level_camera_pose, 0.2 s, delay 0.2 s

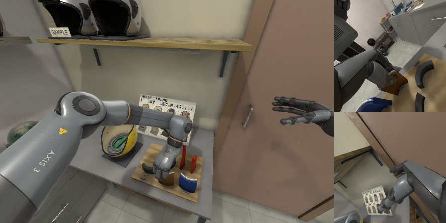R 384 227 347, -87 23 44, 43 -10 90, 96, tips 17 -13 122, 29 106 123, 6 107 125, -18 107 121. L -25 511 297, -6 99 -8, 55 10 83, 11, tips 17 -31 124, 25 -59 125, 6 -58 125, -13 -40 67. Base. Camera 612, 0 55 83, 100 0 0
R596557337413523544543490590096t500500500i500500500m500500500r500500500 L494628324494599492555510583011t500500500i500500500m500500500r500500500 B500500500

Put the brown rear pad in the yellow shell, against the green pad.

L493626324494599491556510582000t502482494i500505498m500508497r500500495
